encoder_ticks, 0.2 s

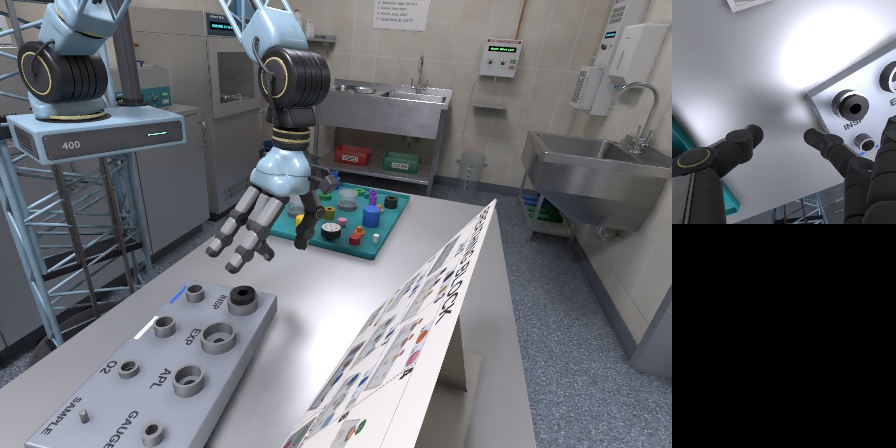R joints -17 40 -15 97 9 45 96, 755 65 109, 0 -6 -100, -11 -99 6, 49, tips 0 -38 175, 30 121 160, 0 35 178, -30 121 160. Torso joints 551. Base. Camera 1180 -348 439, -55 72 -43, 78 63 6
1849,2507,1877,3150,2149,2556,3138,49,0,-38,175,30,121,160,0,35,178,-30,121,160,551,0,0,2048

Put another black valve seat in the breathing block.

1801,2504,1900,3151,2127,2553,3140,49,0,-38,175,30,125,157,0,35,178,-30,125,157,552,0,0,2048
